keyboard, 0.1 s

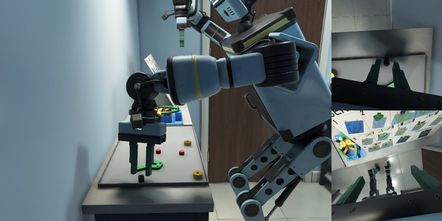R 78 36 1352, 0 100 0, 5 0 100, 110. L -70 321 604, -6 98 -20, -96 0 29, 29. Base. Camera 1181, -1 27 96, 100 3 0

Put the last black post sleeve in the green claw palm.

L> f5
